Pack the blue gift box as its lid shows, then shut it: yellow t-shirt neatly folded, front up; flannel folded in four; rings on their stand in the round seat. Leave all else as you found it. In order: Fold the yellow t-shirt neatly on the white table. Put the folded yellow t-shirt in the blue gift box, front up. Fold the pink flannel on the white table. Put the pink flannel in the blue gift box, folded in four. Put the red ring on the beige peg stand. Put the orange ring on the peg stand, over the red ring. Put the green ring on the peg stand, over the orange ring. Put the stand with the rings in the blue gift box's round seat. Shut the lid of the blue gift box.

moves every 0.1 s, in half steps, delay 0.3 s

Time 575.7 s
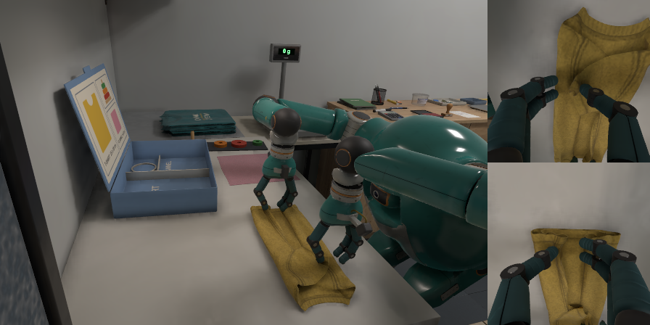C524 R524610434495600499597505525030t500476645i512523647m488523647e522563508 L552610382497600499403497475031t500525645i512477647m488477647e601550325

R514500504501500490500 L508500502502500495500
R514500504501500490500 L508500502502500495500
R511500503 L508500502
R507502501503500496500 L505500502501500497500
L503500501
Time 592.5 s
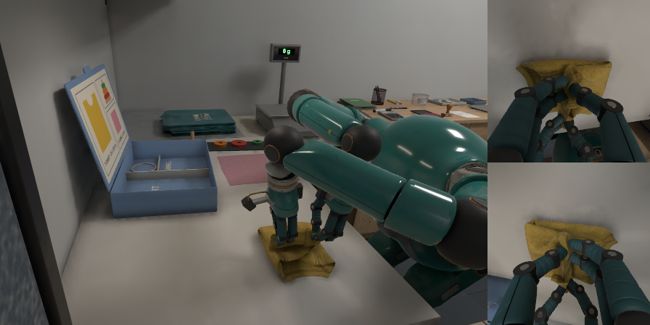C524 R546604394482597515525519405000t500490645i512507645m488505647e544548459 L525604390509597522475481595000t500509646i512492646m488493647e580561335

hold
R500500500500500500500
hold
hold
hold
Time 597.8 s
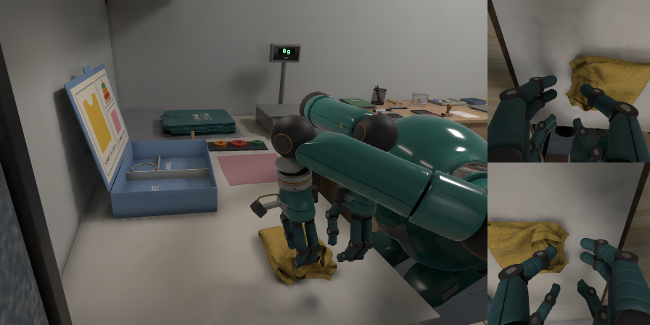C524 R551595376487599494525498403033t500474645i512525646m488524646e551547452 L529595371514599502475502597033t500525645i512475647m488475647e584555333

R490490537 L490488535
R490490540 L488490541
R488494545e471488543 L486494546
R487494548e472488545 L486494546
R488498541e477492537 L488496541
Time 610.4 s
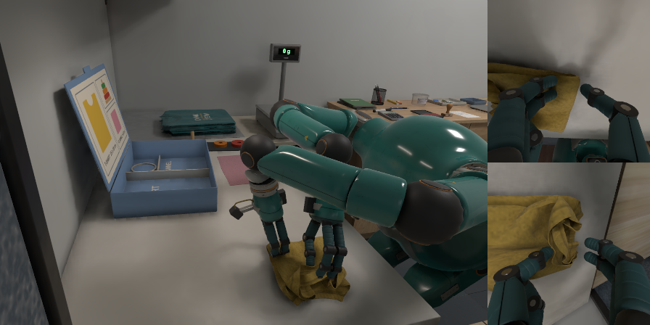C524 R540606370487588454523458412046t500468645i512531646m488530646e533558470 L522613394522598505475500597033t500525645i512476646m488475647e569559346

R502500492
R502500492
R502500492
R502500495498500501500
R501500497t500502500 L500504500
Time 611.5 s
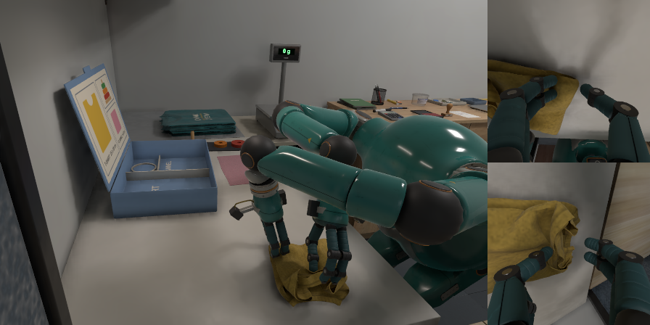C524 R541606367487588454523457412045t500468646i512531646m488530646e535558467 L522613394522598505475500597033t500525645i512476647m488475647e569560346

R502498495
R502498492
R502498492t500501500
R501498490 Lm500502500
R503498489502502499500
R503498489
R503498489 Li500500499
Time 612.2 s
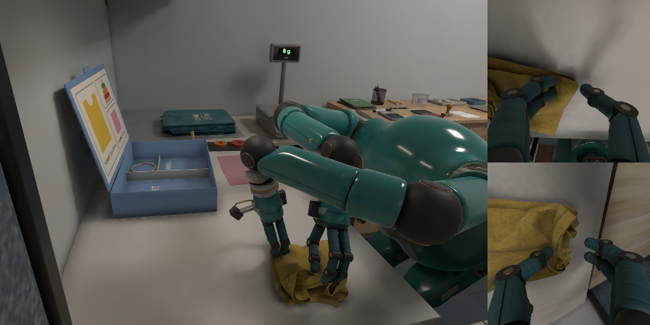C524 R541606366486588454523457412045t500468646i512531646m488530646e536558465 L522613394522598505475500597033t500525645i512475647m488475647e569560346

R503500489t500503499 Lm500503499
R503502489t500504499
R505502488
R505500488t500505499 Lm500505498
R503500489t500506498 L499504503m500506498
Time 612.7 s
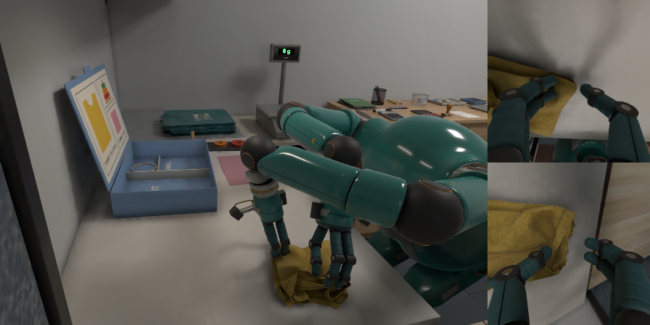C524 R542605363486588455522458412047t500466646i512531646m488530646e538558462 L522613394522597505475501597034t500525645i512475646m488473647e569560346

R505500488 Lm500508498
R505500488t500507498 L499502503i500500501m500509498
R505500488t500508499 Lm500510498
R507500487t500509499 Li500501501m500511498
R507500487t500510499 Lm500512498
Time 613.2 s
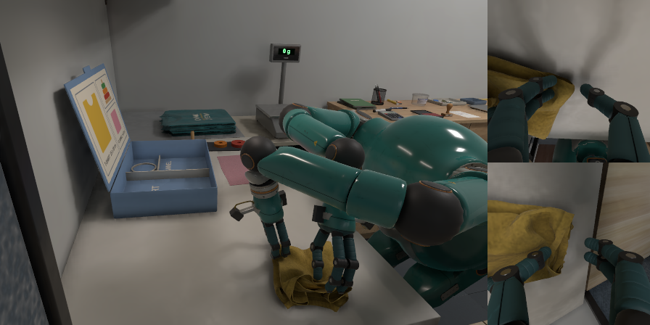C524 R542605361486588455522459412048t500465645i512531646m488530646e539558460 L522613394522597505475501597035t500525645i512475646m488471647e569560346

R507500487t500511498 Li500501500m500513497
R506500490t500512498 Lm500515497
Rt500513498 Lm500516496
R505500493t500514498 Lm500518496
Rt500515497 Lm500519495
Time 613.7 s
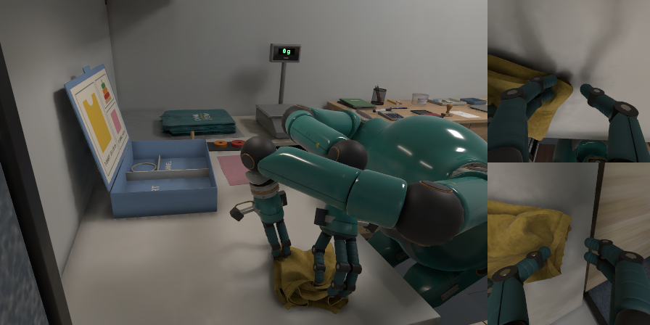C524 R542606359486588456522459411049t500464646i512531646m488530646e541559458 L522613393522597505475501597036t500525645i512475647m488470648e569560346

Lm500520495
Rt500515497 L497502506503500501500i500501499m500521494
R506498494t500516497 Lm500522494
Lm500523493
R505498497t500516497 L497502506m500523493
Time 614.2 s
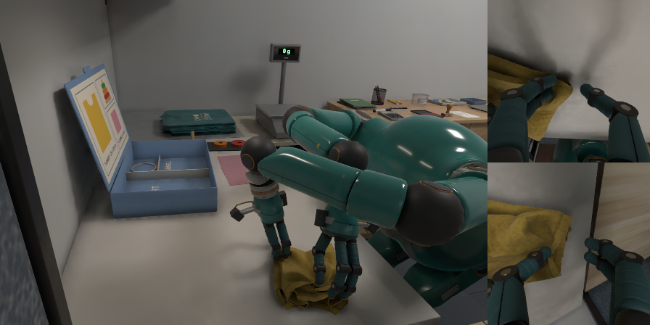C524 R542606358486589456522459411048t500465646i512531646m488530646e541559458 L522613393522597504475501597036t500525645i512475647m488470648e569560346

R505498502496498497500t500516497 Lm500524493
R505498504t500516497 Lm500525492
R504496507495498498500 L498502508m500525492
R505494509
R499496512 Lm500512496
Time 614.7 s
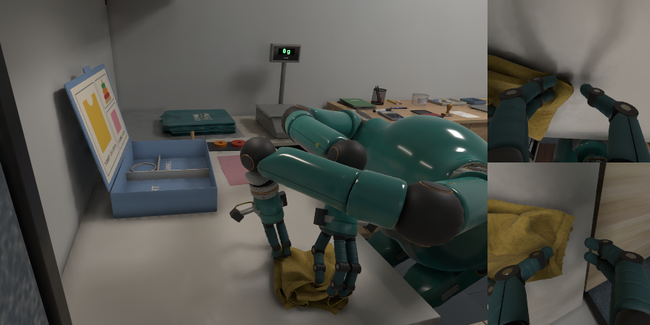C524 R542606359486588455522459412045t500468646i512531646m488530646e540559458 L522613393523597505475501597035t500525645i512476646m488472647e569560346

R495494512499500498500t500492501 Lm500489504
R497492511t500488502 L500502500i500500501m500483506
R498490508t500489502e498488508 Lm500484505
R498488508t500494501 L500502500
R499486507 L500502500
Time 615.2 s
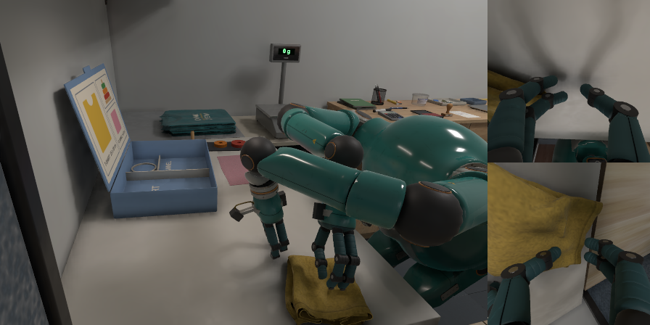C524 R542604362487587453523457413036t500477644i512531646m488530646e538558462 L522614394522597506475500597027t500525645i512476646m488488643e569560346

R499486507 L500504500
R498486505
R498486505
R500486504 L500504500i500499499
R500488504
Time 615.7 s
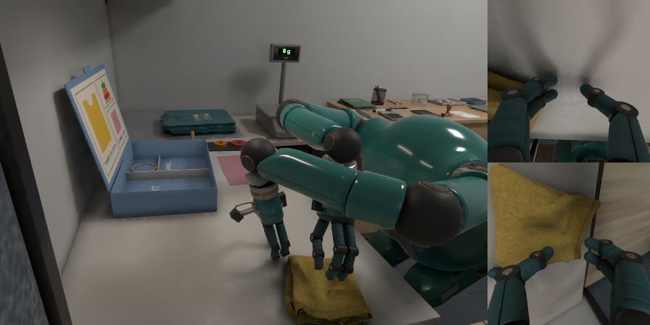C524 R542601364488587453523457413044t500469645i512531646m488530646e537556464 L522614394522597506475500597033t500526645i512476647m488476646e569560346

R500488504
R499486503
R501488502 L500502500
R501492502 Li500500501
L502504499
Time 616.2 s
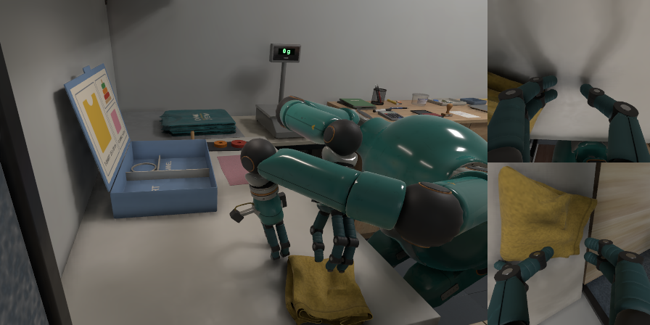C524 R542596365487587453523457413044t500469645i512531646m488530646e537554465 L522615394522597505475500597033t500526645i512475646m488476646e569560346

hold
L500502500
hold
R500500500t500503500i500497500m500497500 Lt500501500i500497501m500499500
R506498503502502499500t500504500i500495500m500496500 L500494500
R514496509504504500500m500496500 L500482500i500497502m500499500
R524494514509508500500t500506499i500496499m500495499 L500466500i500499501
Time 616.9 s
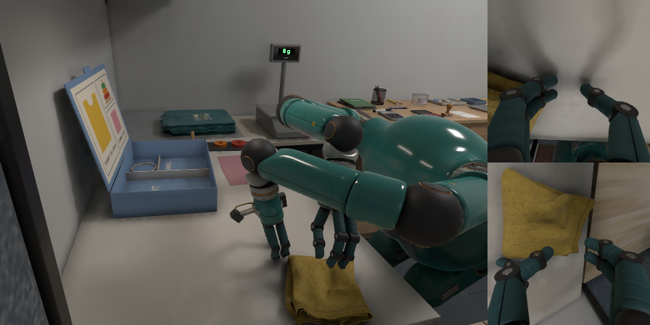C524 R542595365488587453523457413044t500469645i512531646m488530646e537553465 L522614394522597505475500597033t500526645i512476646m488476646e569560346

R530494518512510501500t500501500i500499500m500498500 L500458500i500501500
R531494520512512501500t500505499i500496499m500496499 L500458500499500503500i500501499
R527496520512512501500t500498501i500500501m500501501 L500462500
R521496518511512499500t500498501m500501501e516478491 L500466500498502501500
R517498518512512498500 L502472499498506501500
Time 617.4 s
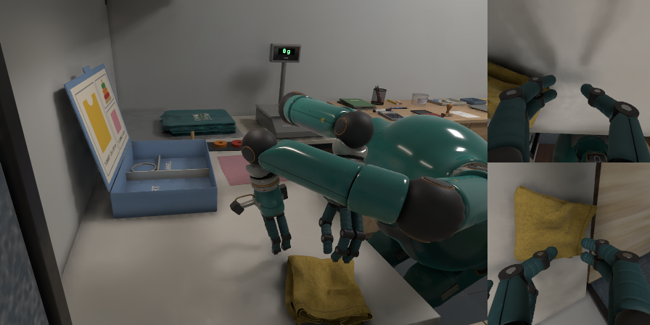C524 R547594368485590459518462409033t500475645i512525646m488525646e539550464 L522608394522597506475500597035t500526645i512474648m488475647e570558346

R514498517512510498500 L505476497495512503500
R511500517510510497500 L508478493492518502500
R510500515510510497500 L512480489492520502500e508474502
R509500516510510497500 L516480484492518502500e517464498
R509500516510512497500 L521482480492518502500e520472491
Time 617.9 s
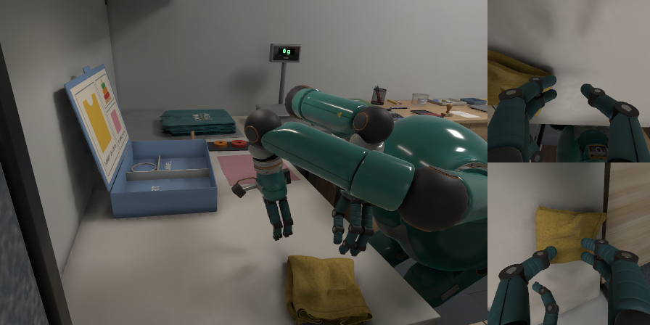C524 R553593374482594472507472404035t500474646i512525647m488526647e543545462 L523599393519598501481502598035t500526645i512474647m488475647e570553347

R506500515510510497500 L524486478494520501500
R505500513510510497500 L527490474494518501500
R502500512508510498500 L528490471492518502500
R501500511508508498500 L523494476494516501500
R500500509506506499500 L518496483496512500500
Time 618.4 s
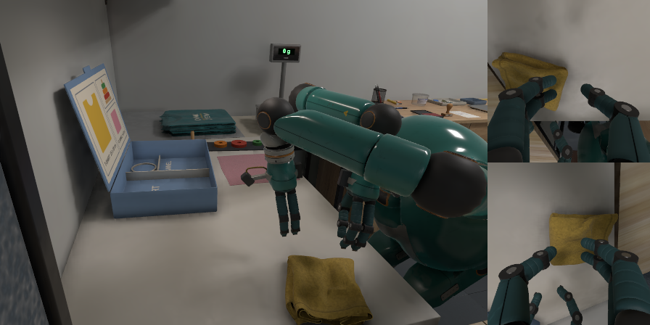C524 R555594378483597481497480402035t500474646i512525647m488526647e544544461 L528595389517598492498509600035t500526645i512474647m488475647e574548346

L510500490
hold
hold
hold
R502506499500502500500 L501506502498502501500
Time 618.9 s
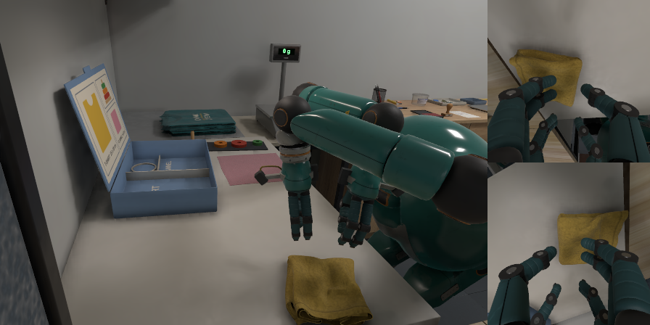C524 R555594381483598487491486401035t500474646i512525647m488526647e546544459 L533593383515598485510514599035t500526645i512474647m488475647e579547341

R502514499498502501500 L502514504496502502500
R502522499496504500500 L504522503496504500500
R503528501494506501500 L505526504494504501500
R504530500494506501500 L503528505494504501500
R504530500494504501500 L504530503494504501500
R503530501496504500500e491510505 L503532501494506501500
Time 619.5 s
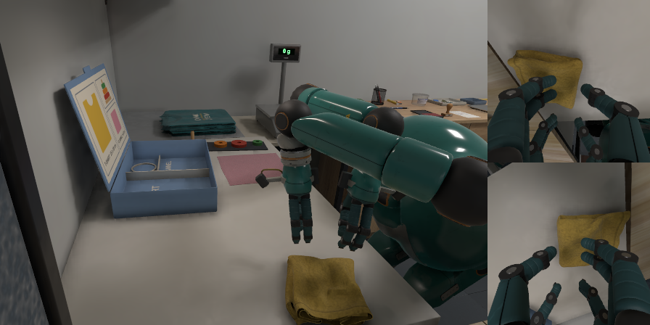C524 R555596381482597486489484402035t500474646i512525647m488526647e545545460 L533596383514597483511516598035t500526645i512474647m488475647e578548341

R502530499496504500500e495506503 L503532501494506501500
R502528499496504500500 L501530502
R500530500 L501530502
R500530500 L500530500
R501530502 L500528500e496504502
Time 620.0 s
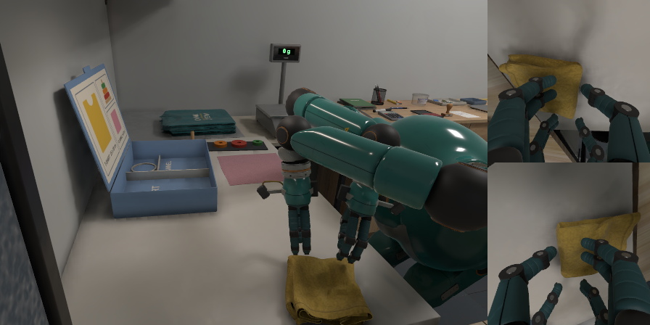C524 R556605380481596482484479404035t500474646i512525647m488526647e542548461 L534605384512596476516522596035t500526645i512474647m488475647e576551342

R501524502 L500524500
R500516500 L500516500
R500510500 L500510500
R500504500
hold
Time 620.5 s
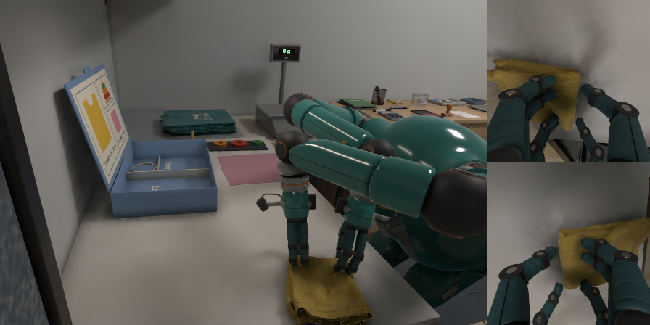C524 R556612381480596481483478404035t500474646i512525647m488526647e541551461 L534612384512596476516522596035t500526645i512474647m488475647e576553341

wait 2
Li500501500
Rt500505500i500494500m500495500 Lt500495500i500505500m500505500
hold
Rt500505500i500494500m500495500 Lt500495500i500505500m500505500
Rt500505500i500494500m500495500 Lt500495500i500505500m500505500
Rt500505500i500494500m500495500 Lt500495500i500505500m500505500
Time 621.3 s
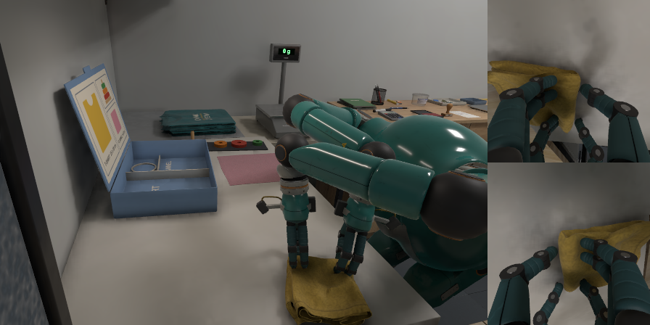C524 R556613380481596481483478404028t500477646i512522647m488522647e541552461 L534613384512596476516522596028t500523645i512477647m488478647e576553341

Rt500505500i500494500m500494500 Lt500495500i500505500m500505500
Rt500505500i500493500m500494500 Lt500495500i500506500m500505500
Rt500505500i500493499m500494500 Lt500495500i500506500m500505500
Rt500506500i500492499m500494500 Lt500495500i500506500m500505500
Rt500506500i500492499m500493499 Lt500495500i500506500m500506500
